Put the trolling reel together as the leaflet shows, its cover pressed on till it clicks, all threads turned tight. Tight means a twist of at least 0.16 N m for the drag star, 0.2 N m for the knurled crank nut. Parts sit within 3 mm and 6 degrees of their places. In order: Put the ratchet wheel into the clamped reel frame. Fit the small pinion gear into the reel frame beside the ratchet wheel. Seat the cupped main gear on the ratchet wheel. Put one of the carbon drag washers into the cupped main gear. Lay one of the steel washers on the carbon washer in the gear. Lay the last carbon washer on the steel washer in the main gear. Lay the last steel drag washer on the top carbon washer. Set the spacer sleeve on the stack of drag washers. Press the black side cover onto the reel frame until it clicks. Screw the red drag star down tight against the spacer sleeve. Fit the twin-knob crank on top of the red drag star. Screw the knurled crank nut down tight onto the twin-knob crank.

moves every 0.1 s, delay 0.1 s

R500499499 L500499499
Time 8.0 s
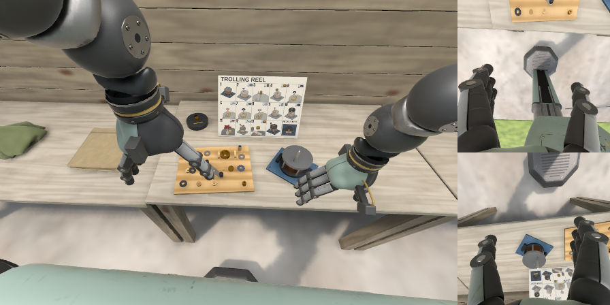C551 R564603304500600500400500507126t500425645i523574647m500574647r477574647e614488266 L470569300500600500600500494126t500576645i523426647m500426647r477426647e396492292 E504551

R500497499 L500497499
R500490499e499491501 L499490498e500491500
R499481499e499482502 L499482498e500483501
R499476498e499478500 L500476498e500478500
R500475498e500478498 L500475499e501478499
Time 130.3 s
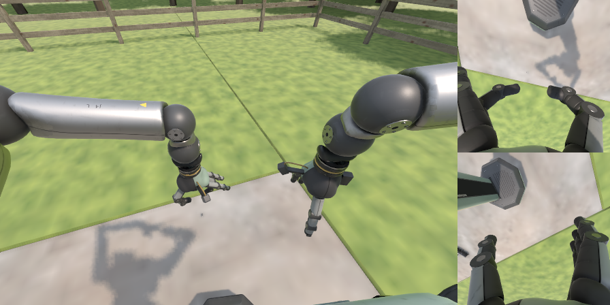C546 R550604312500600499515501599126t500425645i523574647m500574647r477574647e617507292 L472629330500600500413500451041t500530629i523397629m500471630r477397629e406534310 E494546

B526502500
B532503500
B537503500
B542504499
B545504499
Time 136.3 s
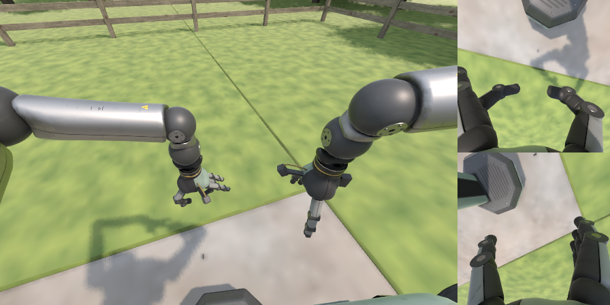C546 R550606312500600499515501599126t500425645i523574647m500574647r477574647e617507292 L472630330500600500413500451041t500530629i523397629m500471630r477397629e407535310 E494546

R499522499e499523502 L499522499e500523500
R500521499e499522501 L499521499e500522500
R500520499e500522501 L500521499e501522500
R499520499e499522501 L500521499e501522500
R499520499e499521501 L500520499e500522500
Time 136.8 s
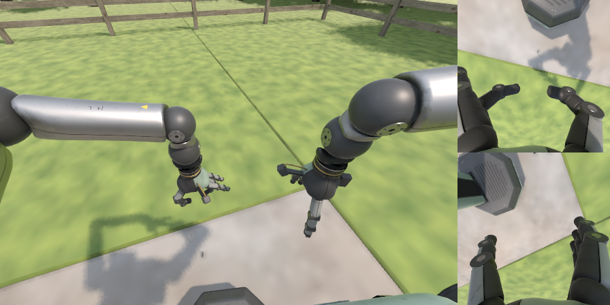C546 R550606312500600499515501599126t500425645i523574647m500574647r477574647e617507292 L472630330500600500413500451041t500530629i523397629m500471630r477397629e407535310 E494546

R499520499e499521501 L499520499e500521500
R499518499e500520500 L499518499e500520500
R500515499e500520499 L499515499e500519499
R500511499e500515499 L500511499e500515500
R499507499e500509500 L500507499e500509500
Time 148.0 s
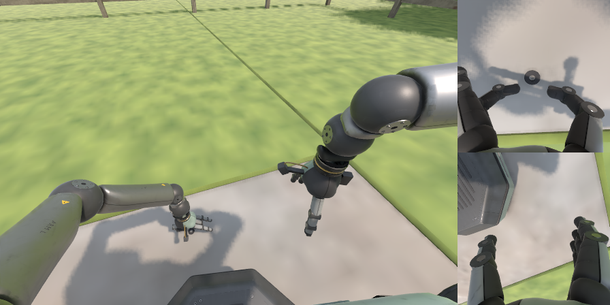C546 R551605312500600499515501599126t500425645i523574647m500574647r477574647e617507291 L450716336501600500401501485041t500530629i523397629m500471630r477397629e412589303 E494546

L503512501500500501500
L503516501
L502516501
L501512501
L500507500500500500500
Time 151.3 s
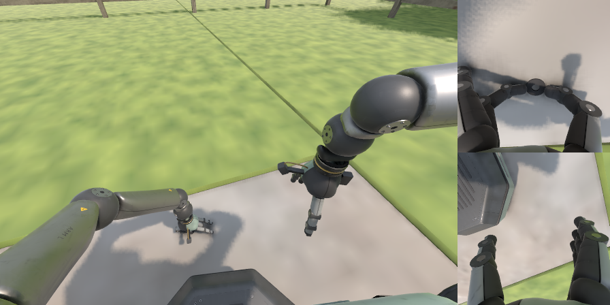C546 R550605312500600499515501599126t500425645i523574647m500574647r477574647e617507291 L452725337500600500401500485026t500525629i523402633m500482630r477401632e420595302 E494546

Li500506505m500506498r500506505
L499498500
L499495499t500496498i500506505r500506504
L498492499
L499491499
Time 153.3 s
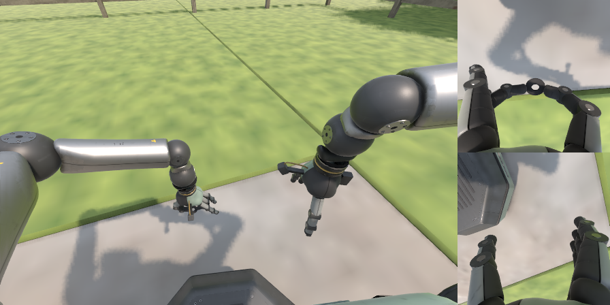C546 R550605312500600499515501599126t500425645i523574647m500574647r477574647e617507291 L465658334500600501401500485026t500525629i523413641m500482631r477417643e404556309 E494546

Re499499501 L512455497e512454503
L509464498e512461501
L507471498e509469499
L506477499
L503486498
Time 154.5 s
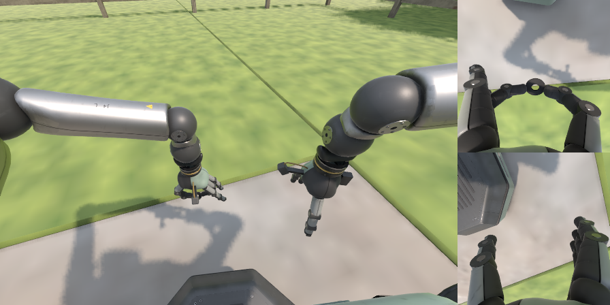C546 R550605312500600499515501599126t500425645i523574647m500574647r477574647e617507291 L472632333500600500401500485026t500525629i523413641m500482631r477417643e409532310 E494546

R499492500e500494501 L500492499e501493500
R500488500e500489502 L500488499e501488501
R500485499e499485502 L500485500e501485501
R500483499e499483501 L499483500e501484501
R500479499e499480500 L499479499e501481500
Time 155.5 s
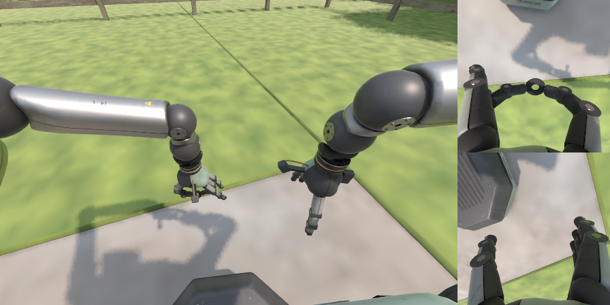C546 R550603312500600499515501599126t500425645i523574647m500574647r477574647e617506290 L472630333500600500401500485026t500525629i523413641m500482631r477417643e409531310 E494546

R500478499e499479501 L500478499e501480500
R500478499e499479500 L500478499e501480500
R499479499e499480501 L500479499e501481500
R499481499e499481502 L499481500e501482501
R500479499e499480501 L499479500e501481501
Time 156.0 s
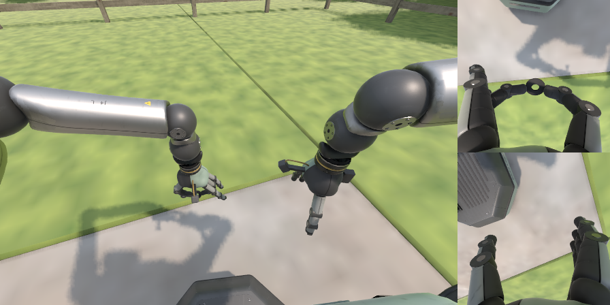C546 R550603312500600499515501599126t500425645i523574647m500574647r477574647e617506290 L472630333500600500401500485026t500525629i523413641m500482631r477417643e409530310 E494546

R500479500e499480501 L500480499e501481501
R499479500e499480502 L500479499e501480501
R499479499e499480501 L499479499e501480501
R500479499e499479501 L499478500e501480500
R500480499e499480501 L500480499e501481501
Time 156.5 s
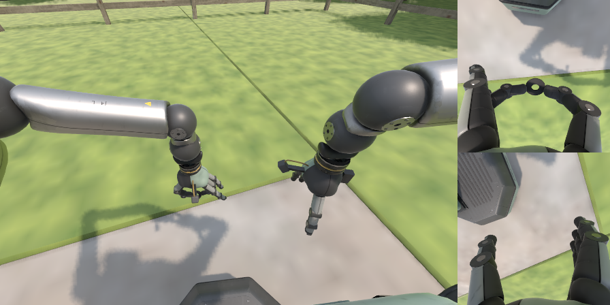C546 R550603312500600499515501599126t500425645i523574647m500574647r477574647e617506290 L472630333500600500401500485026t500525629i523413641m500482631r477417643e409530310 E494546

R500480499e499481502 L500480499e501482501
R499478499e499479501 L500478499e501480501
R499478499e499479501 L499478500e501479500
R500479499e499480501 L499480499e501480501
R500479500e500480501 L500480499e501481501
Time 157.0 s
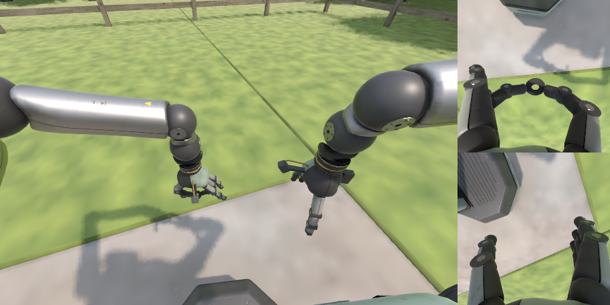C546 R550603312500600499515501599126t500425645i523574647m500574647r477574647e617506290 L472630333500600500401500485026t500525629i523413641m500482631r477417643e409531310 E494546

R500478500e499479501 L500478499e501480501
R499477499e499479501 L500477500e501479500
R499479499e499480501 L499479499e501480500
R500480499e499481501 L499480499e501482500
R500479499e499480501 L500479500e501481501
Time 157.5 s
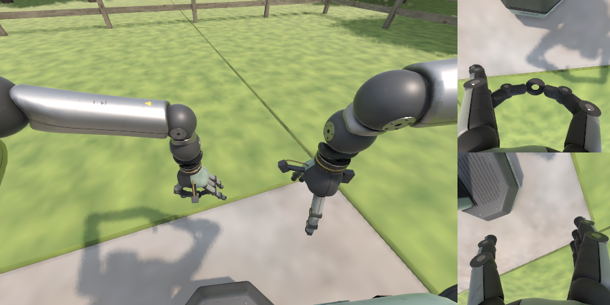C546 R550603312500600499515501599126t500425645i523574647m500574647r477574647e617506290 L472630333500600500401500485026t500525629i523413641m500482631r477417643e409530310 E494546

R499479499e499480502 L500480499e501481501
R499479499e499479502 L499479499e501480501
R499477499e499478501 L499477499e501479500
R500478499e499479501 L500478499e501480500
R500478499e499479501 L500478499e501480500
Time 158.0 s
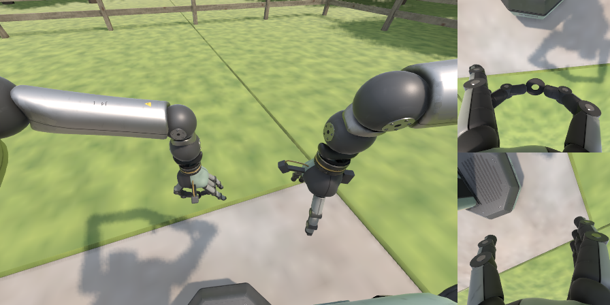C546 R550603312500600499515501599126t500425645i523574647m500574647r477574647e617506290 L472630333500600500401500485026t500525629i523413641m500482631r477417643e409531310 E494546

R500479499e499480502 L499479499e501480501
R499479499e499480502 L499479500e501480501
R499482499e499481503 L499482499e501482501
R499486499e498483504 L500485499e502484501
R499489499e499488503 L500489499e502488501
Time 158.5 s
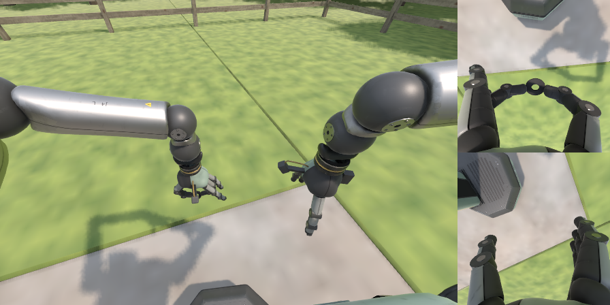C546 R550604312500600499515501599126t500425645i523574647m500574647r477574647e617506291 L472631333500600500401500485026t500525629i523413641m500482631r477417643e409531310 E494546

R500492499e499493502 L500492499
R500495499
hold
hold
hold
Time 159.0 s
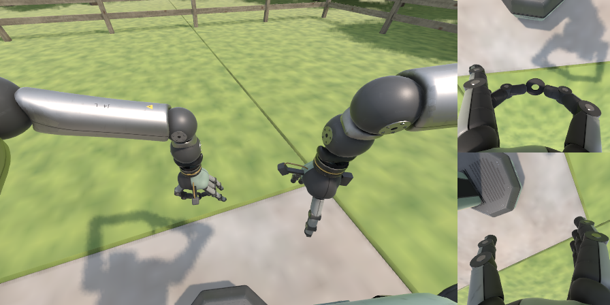C546 R550605312500600499515501599126t500425645i523574647m500574647r477574647e617507291 L472632333500600500401500485026t500525629i523413641m500482631r477417643e409532310 E494546

hold
R499497499 L499497500
R499494499e499495501 L499494500e501497501
R499491499e499491502 L499491499e501493501
R499488499e499488502 L500488499e501489501
R500484499e499485501 L500484499e501486501
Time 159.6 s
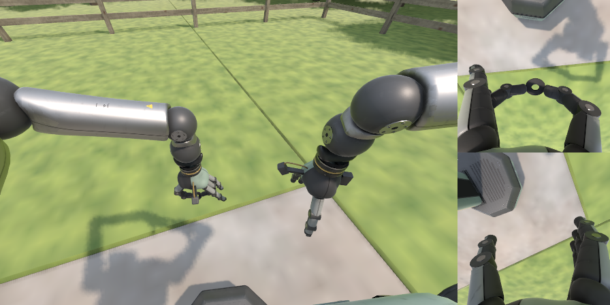C546 R550605312500600499515501599126t500425645i523574647m500574647r477574647e617507291 L472632333500600500401500485026t500525629i523413641m500482631r477417643e409532310 E494546

R500480499e499481501 L500480499e501482501
R499477499e499479501 L499478499e501479500
R499475499e499478500 L499475499e500478500
R500474499e500477499 L499473499e500478500
R500474499e500477499 L499473499e500477500
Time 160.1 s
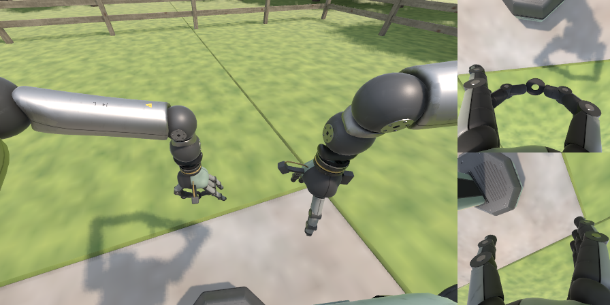C546 R550604312500600499515501599126t500425645i523574647m500574647r477574647e617508291 L472631333500600500401500485026t500525629i523413641m500482631r477417643e409532310 E494546

R499476499e499478501 L499477499e501478500
R499478499e499479502 L500479499e501479501
R499478499e499479501 L500478499e501480501
R500478499e499479501 L500478499e501480500
R500478499e499479501 L499478499e501480500
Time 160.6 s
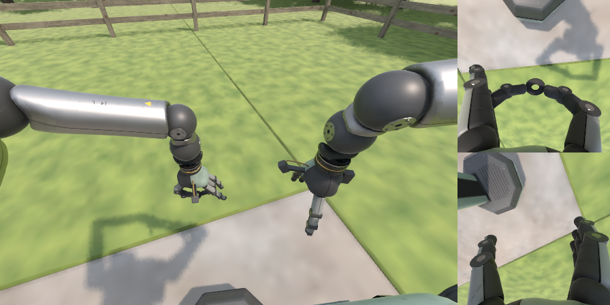C546 R550603312500600499515501599126t500425645i523574647m500574647r477574647e617507290 L472630333500600500401500485026t500525629i523413641m500482631r477417643e409532309 E494546

R499479499e499479502 L499480499e501480501
R499478499e499479502 L499478499e501479500
R499477499e499478501 L499477499e501479500
R499478499e499479501 L499478499e501480500
R499480498e499481501 L499480498e501481501
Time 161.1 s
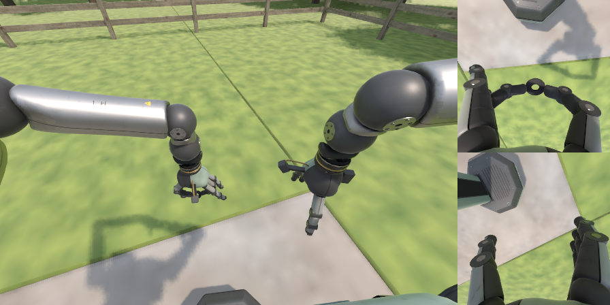C546 R550603312500600499515501599126t500425645i523574647m500574647r477574647e617507290 L472630333500600500401500485026t500525629i523413641m500482631r477417643e409532309 E494546

R500480499e499481501 L500480499e501482501
R500480499e499480501 L500480499e501481501
R499480499e499480502 L499480499e501481501
R499480499e499481502 L499480499e501481501
R499480499e499481502 L499480499e501482501
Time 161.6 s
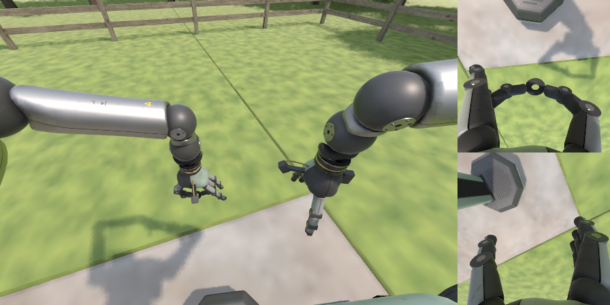C546 R550603312500600499515501599126t500425645i523574647m500574647r477574647e617507290 L472630333500600500401500485026t500525629i523413641m500482631r477417643e409532309 E494546

R499478499e499480501 L500478499e501480501
R499479498e499480501 L500479498e501481501
R500478498e499479501 L499478498e501480500
R500478499e499479501 L499478499e501479501
R499478499e499479501 L499478499e501479501
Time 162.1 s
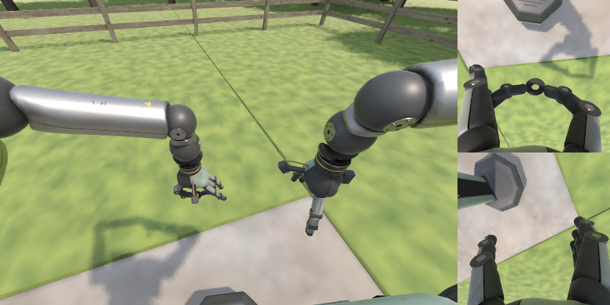C546 R550603312500600499515501599126t500425645i523574647m500574647r477574647e617507290 L472630332500600500401500485026t500525629i523413641m500482631r477417643e409532309 E494546

R499478499e499479501 L499479499e501480501
R499479499e499480502 L499480499e501481501
R499478499e499480502 L499479499e501480501
R499479498e499479501 L500478499e501480501
R499479498e499479501 L500478499e501481501
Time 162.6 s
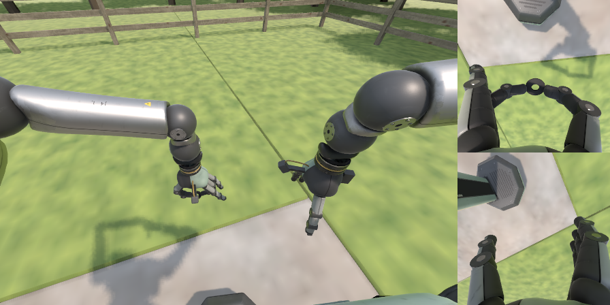C546 R550603312500600499515501599126t500425645i523574647m500574647r477574647e617507290 L472630333500600500401500485026t500525629i523413641m500482631r477417643e409532309 E494546

R499479499e499480502 L499479498e501481501
R499478499e499480502 L499479498e501480501
R500479499e499479501 L499479499e501480501
R500481498e499480502 L499480499e502481501
R499484498e498482504 L499484499e502483501
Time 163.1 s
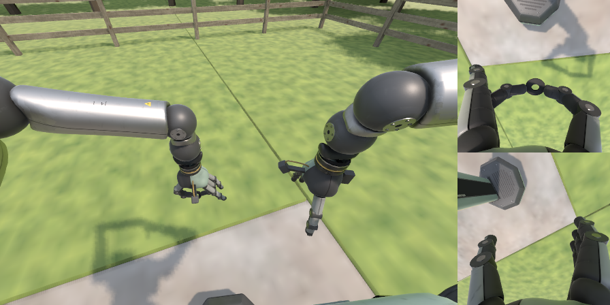C546 R551603312500600499515501599126t500425645i523574647m500574647r477574647e617507290 L472630333500600500401500485026t500525629i523413641m500482631r477417643e409532309 E494546

R499487499e498485504 L500487499e502486501
R499490499e499490503 L500491499e502491501
R499494499e499496502 L499495499
hold
hold
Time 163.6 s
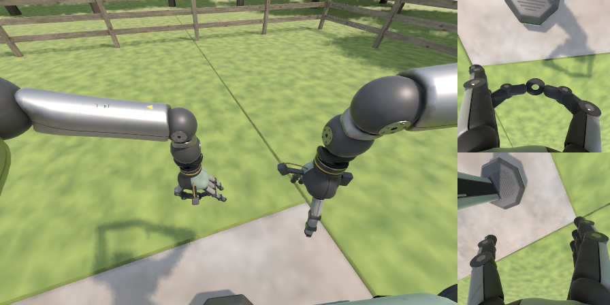C546 R550605312500600499515501599126t500425645i523574647m500574647r477574647e617507291 L472632333500600500401500485026t500525629i523413641m500482631r477417643e409532310 E494546

hold
B499501503
B496503508
B492506515
B489509522
B486512529
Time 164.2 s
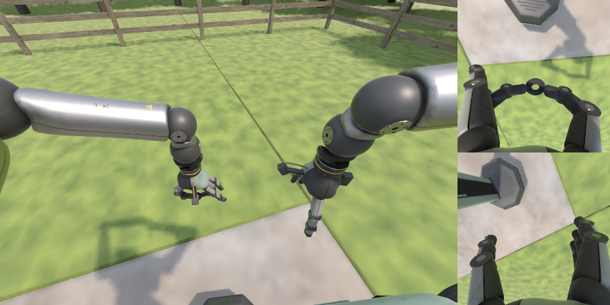C546 R550605311500600499515501599126t500425645i523574647m500574647r477574647e617507289 L471632332500600500401499485026t500525629i523413641m500482631r477417643e409532310 E494546

R497498497 B483515536
B480517541
B476518548
B474520553
B471522558
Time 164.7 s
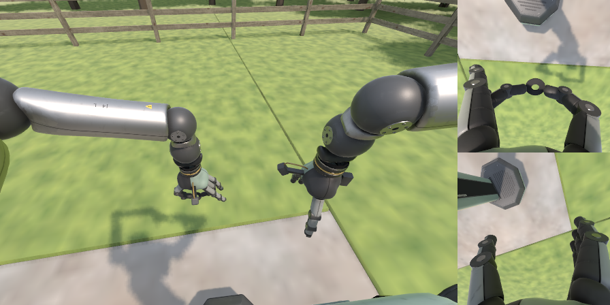C546 R550605311500600499515501599126t500425645i523574647m500574647r477574647e619507289 L472632332500600500401500485026t500525629i523413641m500482631r477417643e411532312 E494546

B469524561
B467525567
B465527571
B463528574
B461529577
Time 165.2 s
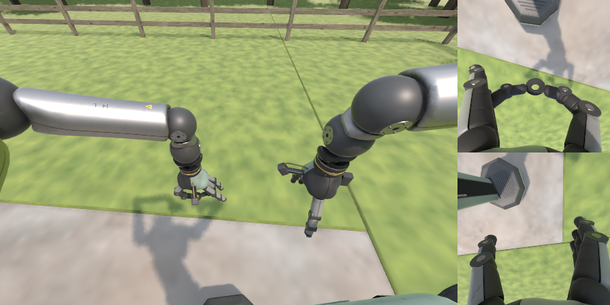C546 R550605311500600499515501599126t500425645i523574647m500574647r477574647e621507289 L472632332500600500401500485026t500525629i523413641m500482631r477417643e413532313 E494546

B460529579
B459530582
B458531584
B458532585
B458531583
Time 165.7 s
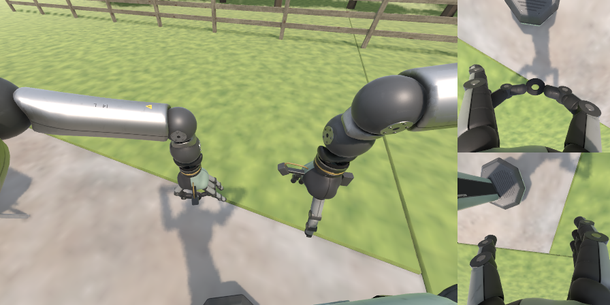C546 R550605311500600499515501599126t500425645i523574647m500574647r477574647e621507289 L472632332500600500401500485026t500525629i523413641m500482631r477417643e413532314 E494546

B458531583
B458531583
B458531584
B459530582
B462528577
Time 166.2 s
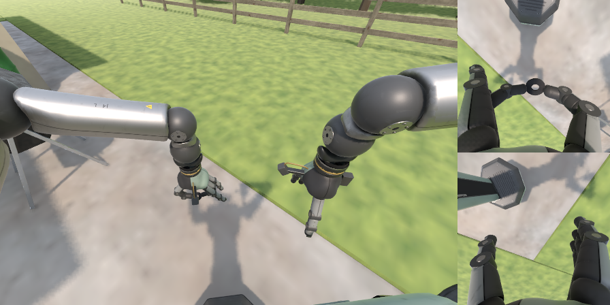C546 R550605311500600499515501599126t500425645i523574647m500574647r477574647e621507289 L472632332500600500401500485026t500525629i523413641m500482631r477417643e413532314 E494546

B463528574
B464527572
B467525567
B468524565
B470523560
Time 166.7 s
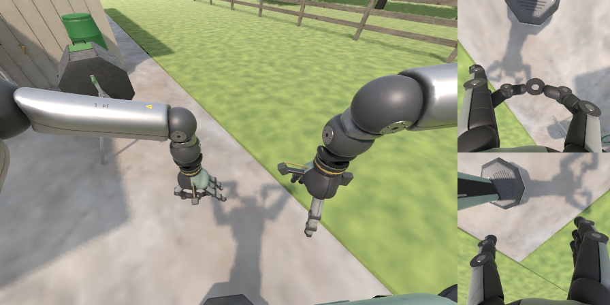C546 R551605311500600499515501599126t500425645i523574647m500574647r477574647e620507289 L472632332500600500401500485026t500525629i523413641m500482631r477417643e413532314 E494546

B474521553
B477519548
B479517544
B482515538
B485512531
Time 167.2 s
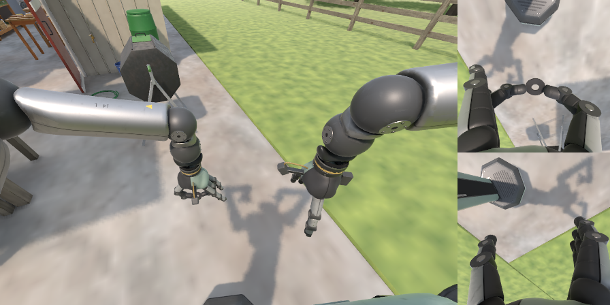C546 R551605312500600499515501599126t500425645i523574647m500574647r477574647e619507290 L472632333500600500401500485026t500525629i523413641m500482631r477417643e411532312 E494546

B488510524
Lm500507496 B491507517
B495505511
B498502505
B502502504
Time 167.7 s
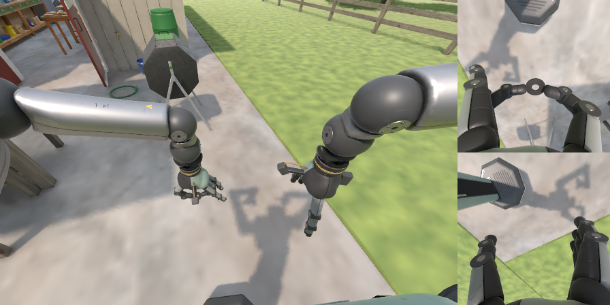C546 R551604312500600499515501599126t500425645i523574647m500574647r477574647e618507291 L472632333500600500401500485026t500525630i523413641m500482630r477417643e409532310 E494546

B506504509
B510508516
B513512523
B516516529
B520520535
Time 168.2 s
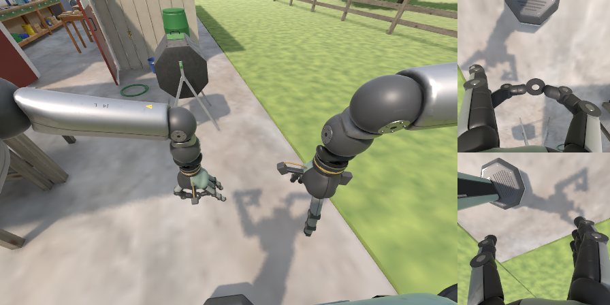C546 R550605312500600499515501599126t500425645i523574647m500574647r477574647e617507289 L471632333499600500401499485026t500525630i523413641m500482630r477417643e409532310 E494546

B524523541
B527526547
B530529553
B532531557
B535534563
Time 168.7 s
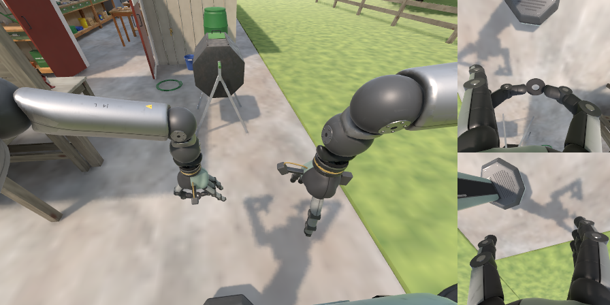C546 R550605312500600499515501599126t500425645i523574647m500574647r477574647e619507286 L471632333500600500401500485026t500525630i523413641m500482630r477417643e412532310 E494546

B536537566
B538540570
B541542575
B543544578
B544545579
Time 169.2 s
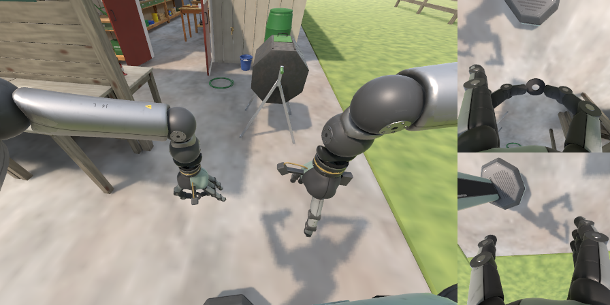C546 R550605311500600499515501599126t500425645i523574647m500574647r477574647e620507285 L471632333500600500401500485026t500525630i523413641m500482630r477417643e413532310 E494546

B544546581
B545547584
B546548585
B546547585
B547548586
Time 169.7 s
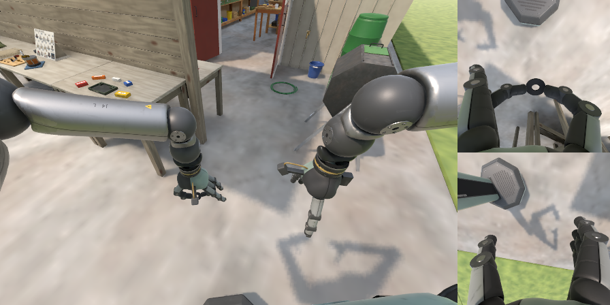C546 R550605311500600499515501599126t500425645i523574647m500574647r477574647e621507284 L471632332500600500401500485026t500525630i523413641m500482630r477417643e413532309 E494546

L499499498 B546548585
B545547583
B544545580
B543544577
B541542575
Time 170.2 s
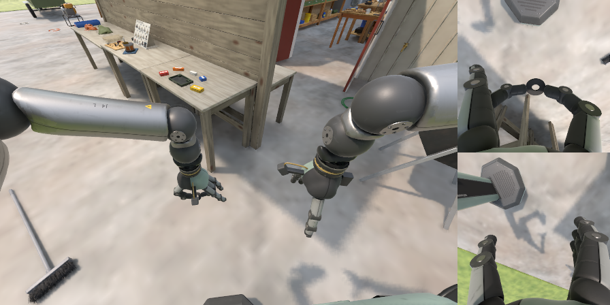C546 R550605311500600499515501599126t500425645i523574647m500574647r477574647e622507284 L472632332500600500401500485026t500525630i523413641m500482630r477417643e414531309 E494546

B539541573
B538539570
B536536564
B534533561
B531530556
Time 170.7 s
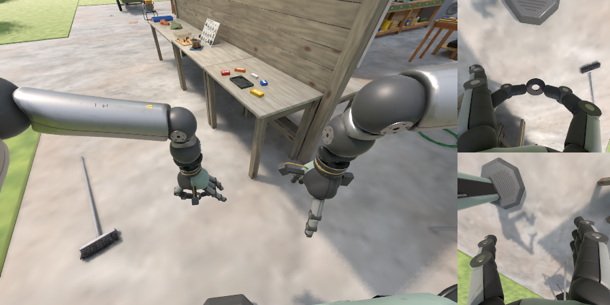C546 R551605311500600499515501599126t500425645i523574647m500574647r477574647e621507285 L472632332500600500401500485026t500525630i523413641m500482630r477417643e413531309 E494546

B528527550
B525524543
B521521538
Lm500506497 B519518533
B515513526
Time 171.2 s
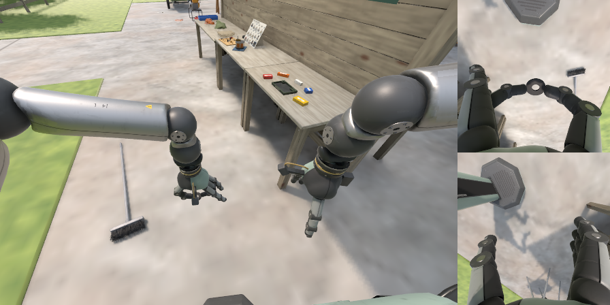C546 R551605311500600499515501599126t500425645i523574647m500574647r477574647e619507288 L472632332500600500401500485026t500525630i523413641m500482630r477417643e411531309 E494546

B511510519
B507507513
B504503506
hold
hold
